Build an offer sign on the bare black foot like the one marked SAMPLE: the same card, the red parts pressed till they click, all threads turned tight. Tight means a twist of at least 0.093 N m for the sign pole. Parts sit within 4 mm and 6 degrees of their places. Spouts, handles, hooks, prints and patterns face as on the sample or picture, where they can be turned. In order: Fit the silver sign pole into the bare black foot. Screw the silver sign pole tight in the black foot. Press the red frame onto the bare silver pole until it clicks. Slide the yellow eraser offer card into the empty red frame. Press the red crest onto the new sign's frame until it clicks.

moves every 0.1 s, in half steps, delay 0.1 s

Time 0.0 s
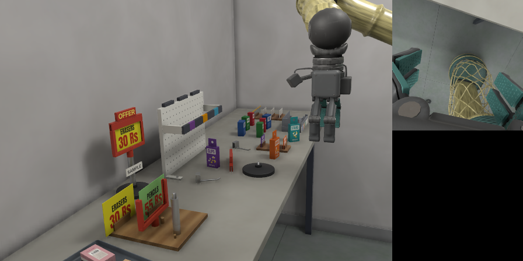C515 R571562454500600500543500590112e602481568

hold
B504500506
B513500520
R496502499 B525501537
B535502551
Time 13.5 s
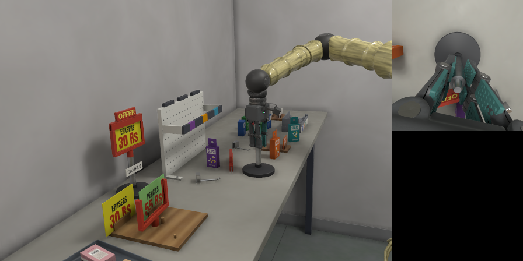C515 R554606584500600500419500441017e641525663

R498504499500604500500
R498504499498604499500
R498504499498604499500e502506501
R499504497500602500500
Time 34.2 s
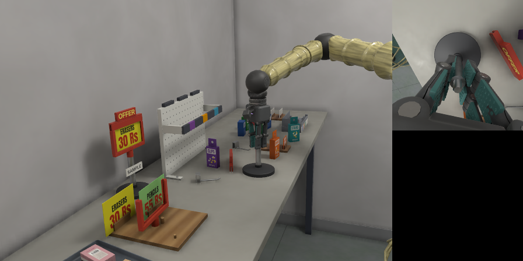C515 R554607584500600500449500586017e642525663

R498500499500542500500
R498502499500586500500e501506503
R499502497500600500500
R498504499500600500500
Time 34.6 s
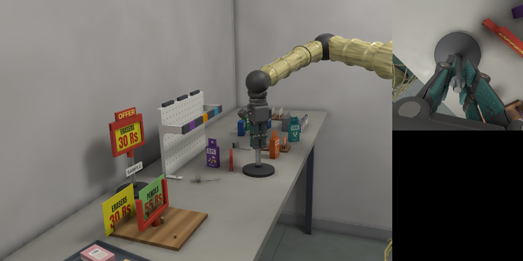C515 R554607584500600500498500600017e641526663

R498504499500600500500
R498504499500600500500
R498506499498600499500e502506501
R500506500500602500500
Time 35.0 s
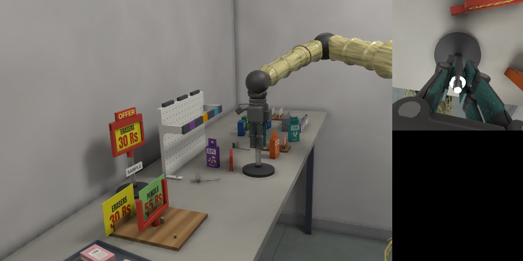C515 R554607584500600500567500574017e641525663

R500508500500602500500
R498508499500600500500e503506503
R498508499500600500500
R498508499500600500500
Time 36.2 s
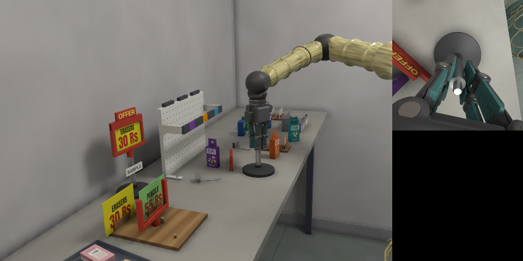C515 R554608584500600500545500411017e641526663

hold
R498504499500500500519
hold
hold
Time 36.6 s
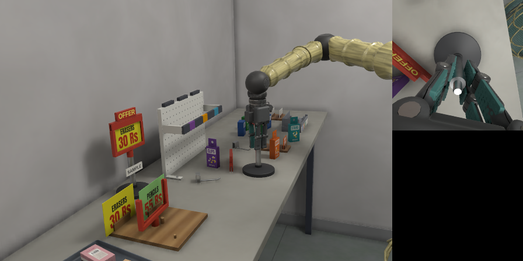C515 R554608584501600500544500410029e641526663

R501500498
hold
hold
hold
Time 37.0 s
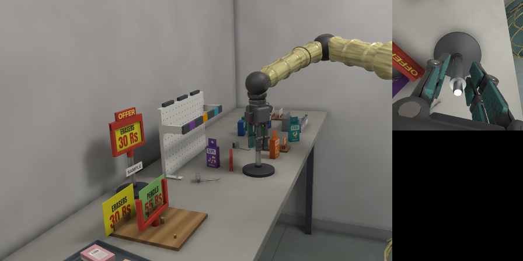C515 R554608584500600500544500410036e641526663

R500474500
R499444497500500500486
R491418486
R477412472500496500500e472472489
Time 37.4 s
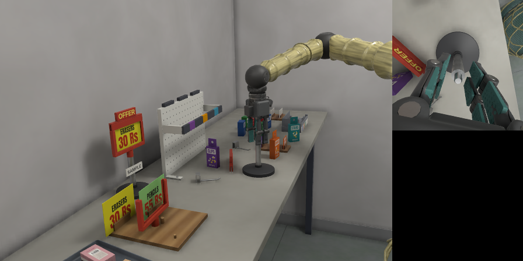C515 R553597583500600500544500410036e642522663

R452432447500492500500
R431460425500488500500
R418482414502484501500
R419496410500482500500e384478446
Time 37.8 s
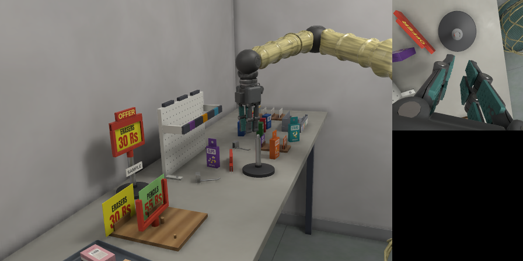C515 R539587569500600500552500415022e622514655

R422504409500482500500e386488440
R421508411499480502500e391488433
R419508412499478502500e397490429
R419508410499478502500e402498427
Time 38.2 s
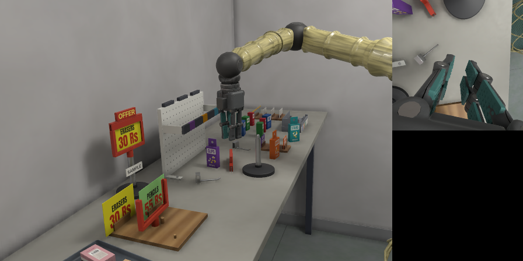C515 R522588550501600500564500423022e598511641

R419508410499478502500e407502425
R419506412499478502500e411504420
R419508412499478502500e416506418
R419510412499478502500e420506413
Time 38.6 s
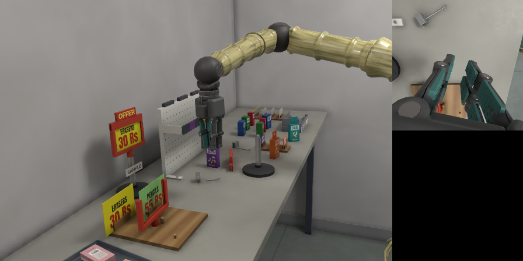C515 R504590530501600500576499435022e578512623

R419508410499478502500e426508411
R419508410499478502500e429516408
R417506411499480502500e434520405
R419508412501480503500
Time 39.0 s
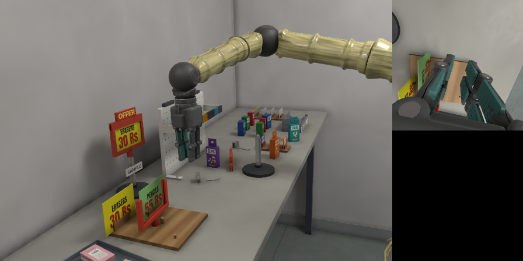C515 R486591510501600500585499448022e562515602

R420510413501482503500
R422510415499484502500
R431514425499486504500
R442518441499490504500
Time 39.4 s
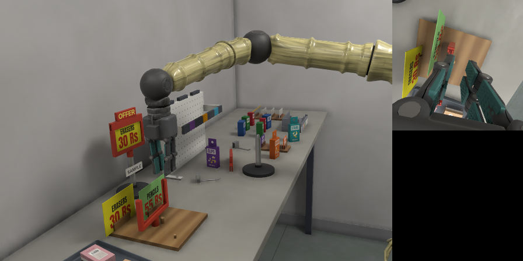C515 R470593492501600500591499459022e551519579

R465524465501494503500
R484528485
R494518498
hold
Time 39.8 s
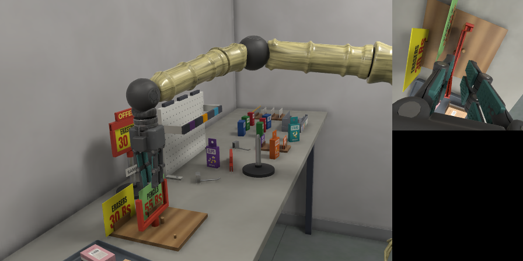C515 R465598487501600501592500462022e548522572

R500500500
hold
R500504500
R499522502
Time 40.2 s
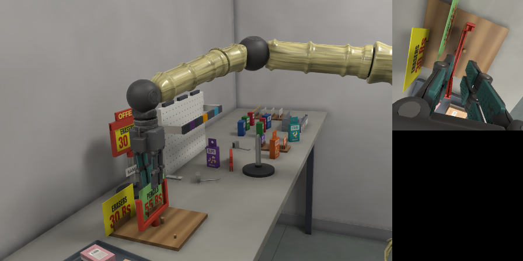C515 R465599487500600500592500462022e548522572

R501542503
R502560501
R500568500
R500566500
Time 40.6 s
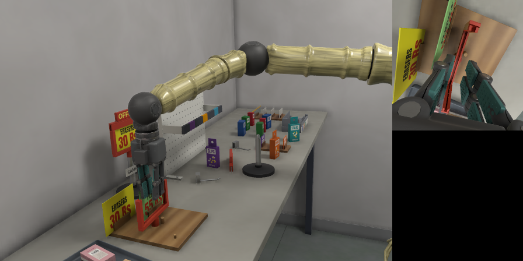C515 R465610487500600500592500462022e547528571

R501562498
R501550498
R500538500
R499518502
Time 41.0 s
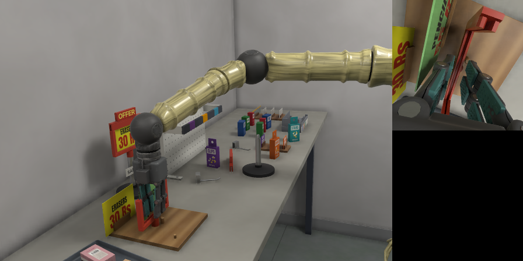C515 R465622487500600500592500462022e547534570

R500504500
hold
R500500500500500500478
hold
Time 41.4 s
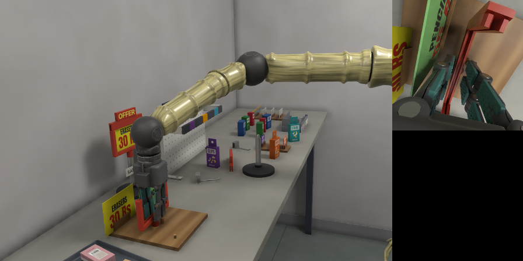C515 R465623487500600500592500462022e547535570

hold
hold
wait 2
R500470500
R503442503
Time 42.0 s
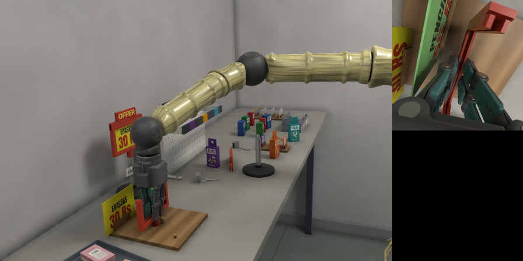C515 R465622487500600500592500462013e547534570

R519422518
R539420537
R556428561498502499500e533458586
R571446575
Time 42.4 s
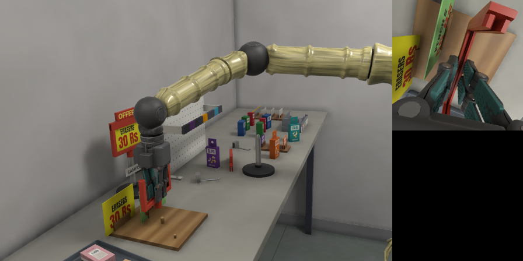C515 R470606493499600500592501462013e552523583

R578462585499504497500
R582470586
R584474587501504498500
R581474588501504498500
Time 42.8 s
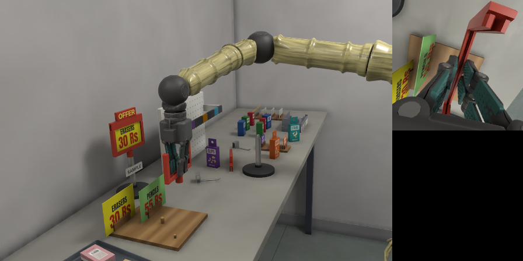C515 R487597511499600500591501459013e564516606

R581474588e570488594
R582472586501504496500
R582474586501506496500
R582474586
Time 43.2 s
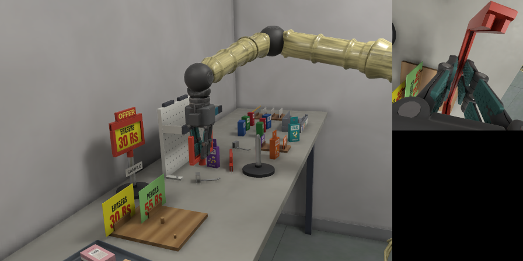C515 R505591531499600500590501457013e581513626

R582474586499504497500
R583472589e596502579
R583474589501504498500
R581474588501504498500
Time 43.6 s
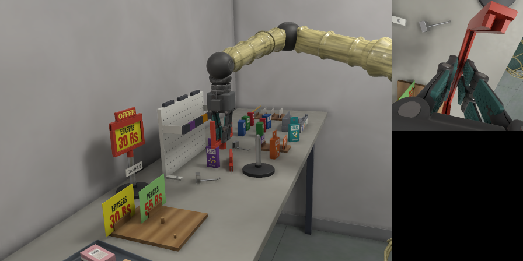C515 R523585550499600500589500454013e602512644

R582472586501504498500
R582474586501504498500
R582478586501504498500e614520554
R578482585e616528550
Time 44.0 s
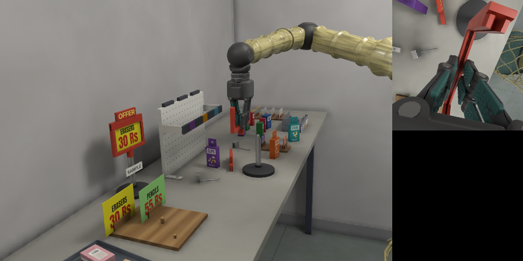C515 R540580569499600499587500452013e627514657

R568498572501502498500
R555516558
R531528531
R510530508
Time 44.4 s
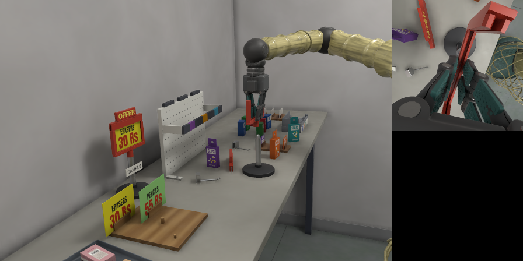C515 R554580584500600499587500450013e645520663

R498520499
hold
hold
hold
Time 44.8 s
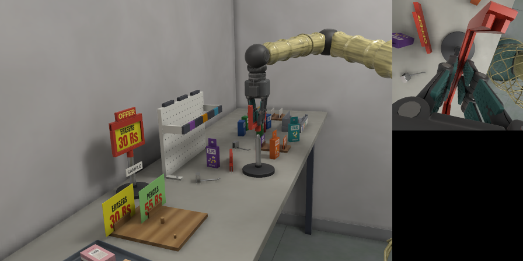C515 R554584584500600500587500451013e644521663

R500512500
R500524500
R500524500
R500514500
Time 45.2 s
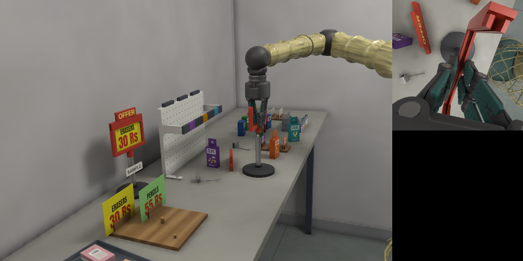C515 R554587584500600500587500450013e644522663

R501510498
R501510498
R501508498
hold
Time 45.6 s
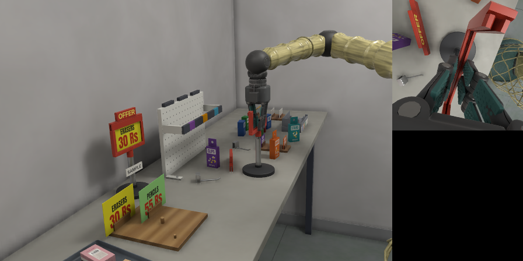C515 R554590584500600500587500450013e644522663

hold
hold
R500506500
R500514500
R501518498
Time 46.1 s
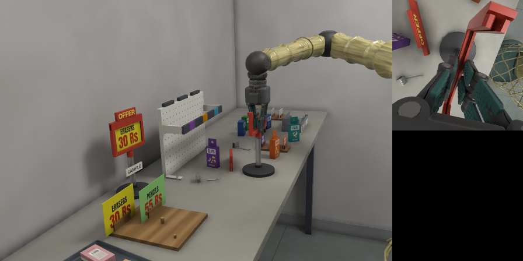C515 R554591584500600500587500451013e644523664

R501518498
R500524500
R500530500498502499500
R500534500
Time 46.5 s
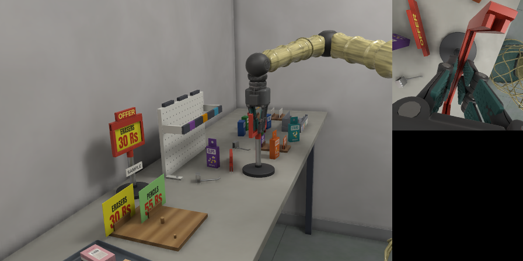C515 R554592584500600501587501450013e643522663

R502540501498502499500
hold
hold
hold
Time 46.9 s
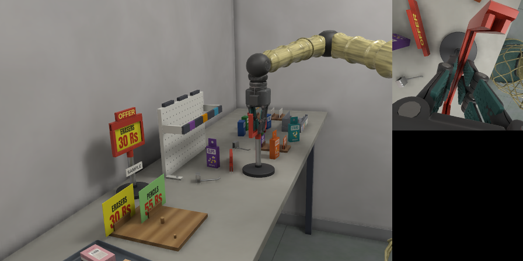C515 R554592584499600500587501450013e644523663

R502526501
R502516501
R500506500
R502496501e500502500
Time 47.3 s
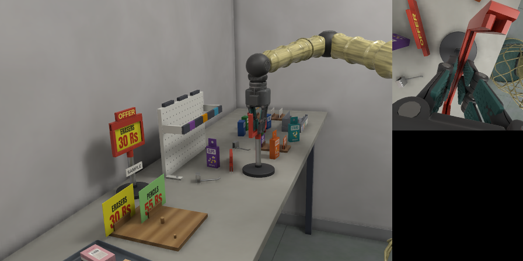C515 R554592584499600500587501450013e644523663

R502494501e500504500
hold
R501494498
hold
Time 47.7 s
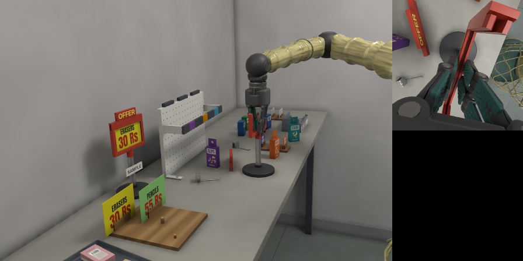C515 R554592584499600500586500450013e644523664

R501494498501500498519
hold
hold
hold
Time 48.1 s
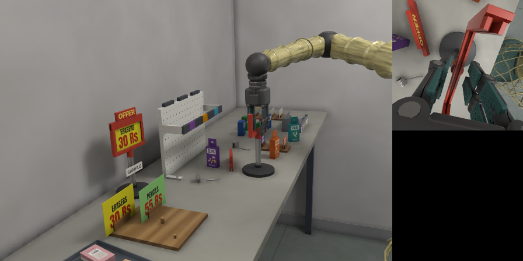C515 R554591584500600500586500450032e644523663

hold
hold
hold
R501472498
R501440498500500500508
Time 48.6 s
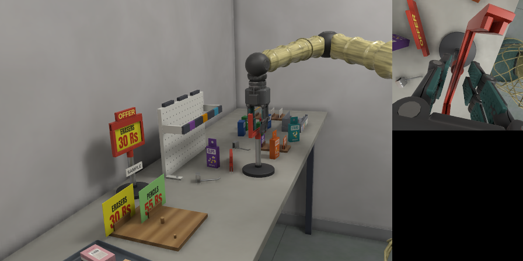C515 R554591584500600500586500450032e644522663

R499412497
R494398493
R476398478e467462485
R454410458e437456475
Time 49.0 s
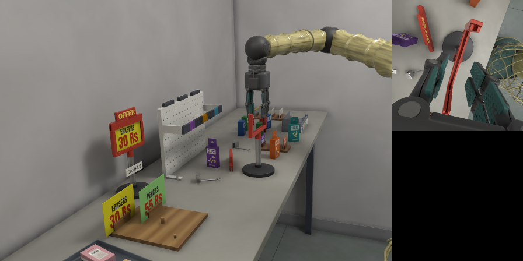C515 R553571583500600500586500450040e642515662

R427448439e407454463
R412484424e388460452
R407512420500498500500
R407526420
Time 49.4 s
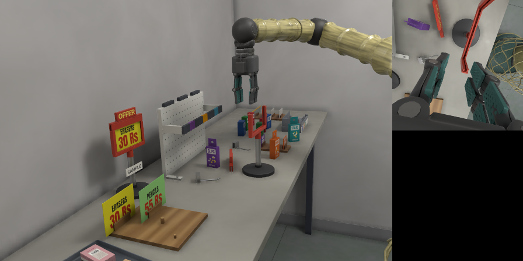C515 R537562570501600500587499450040e620506652

R408532423499498502500
R409532421
R409532421501496503500e400504433
R407532420
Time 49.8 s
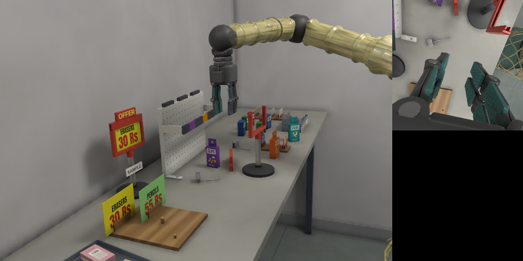C515 R517568553501600500587499451040e597504638

R406532422499498502500
R408530423499498502500
R409532421499498502500
R409532421499498502500
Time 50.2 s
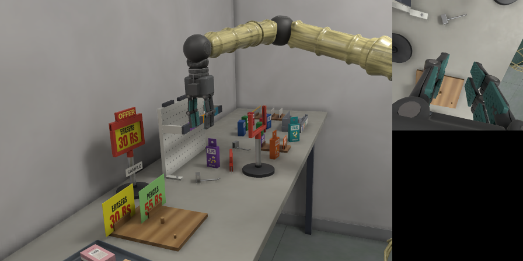C515 R496574536501600500588499453040e577506620

R409534421499496502500e422526409
R408532423e427530407
R408532423501498503500
R409532421501498503500
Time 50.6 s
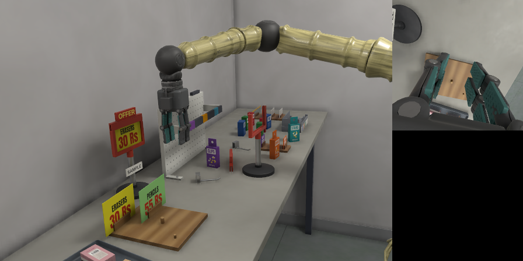C515 R476581519501600500589499455040e561511599

R407532420
R407532420499498504500
R408534423499496504500
R411534426
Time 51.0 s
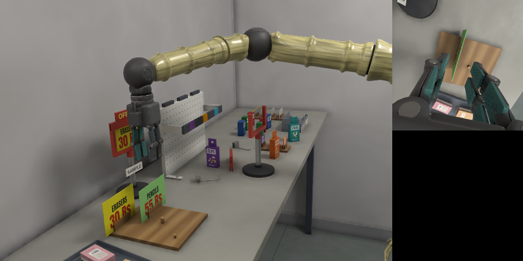C515 R456587502502600499590498456040e549518572

R421534432
R438536445
R461536468
R482534486
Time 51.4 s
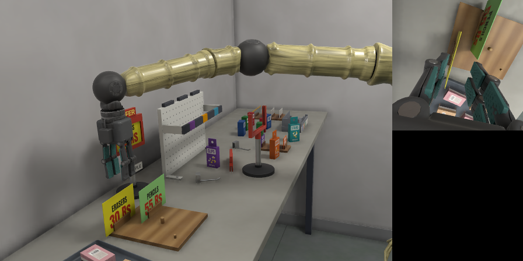C515 R441594489502600499590498457040e544527549

R493520497
hold
hold
hold
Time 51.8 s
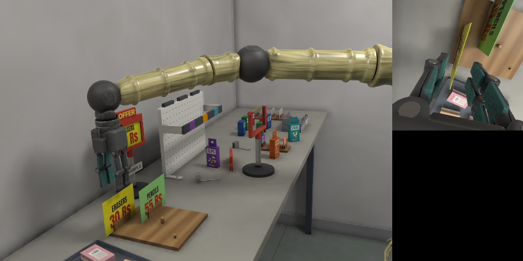C515 R439598488501600500590499457040e543528548

R502524501502498501500
R501548503
R500564500
R498566499
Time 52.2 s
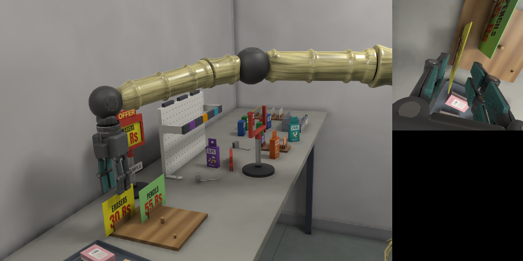C515 R440605488500600500591500458040e543533548

R501556498
R500538500
R502520501
R500506500
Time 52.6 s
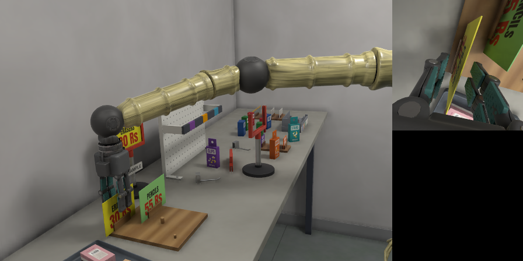C515 R440616488500600500591500458040e543538547

hold
R500498500500500500460
hold
hold
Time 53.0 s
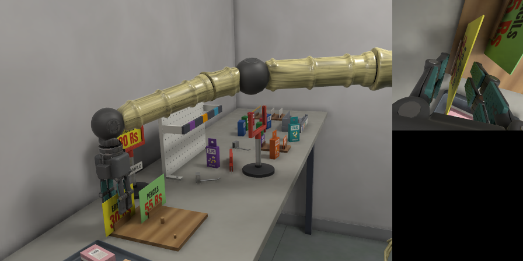C515 R440616488500600500591500458026e543538546

hold
hold
hold
hold
hold
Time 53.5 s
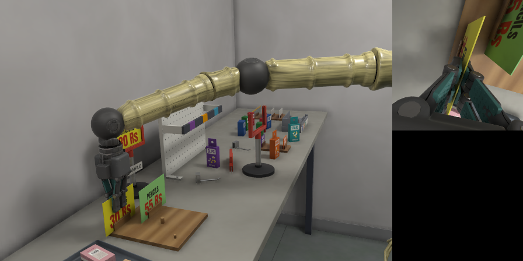C515 R439616488500600500591500458001e543538547

R503472499
R504442500
R512414507
R523406518
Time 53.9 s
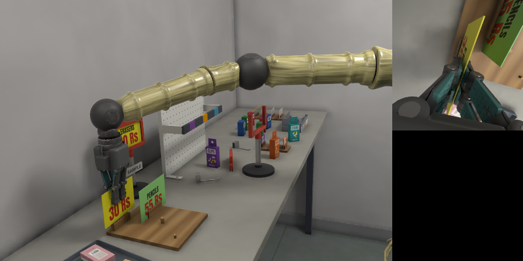C515 R441605489500600501591500458001e543532550

R544410537
R564424555498502499500
R579438568
R587450573499502497500
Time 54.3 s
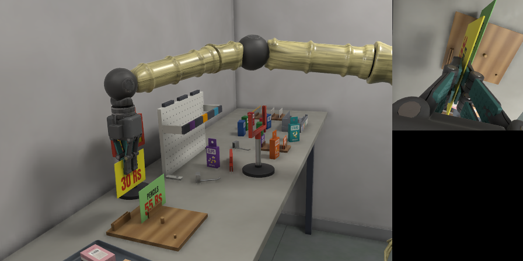C515 R453588499498600500590501457001e549518572

R589460574500502496500
R589462574500502496500
R589462574
R589462574501502498500
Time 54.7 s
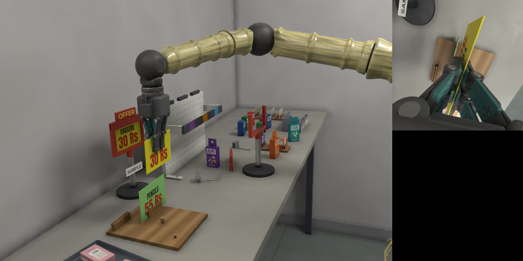C515 R472579515499600500590501456001e561509597

R589462574501504498500e563480596
R589464574
R588464576500502496500
R588464576
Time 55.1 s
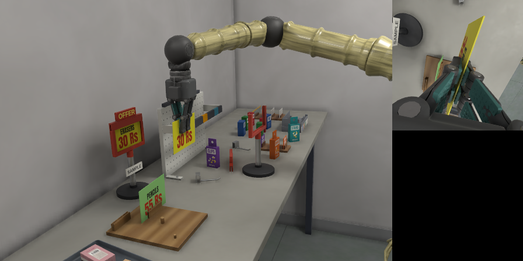C515 R491571531499600500589501454001e576505618

R589462574501502498500
R590462572501504498500
R589462574
R589462574e587500569
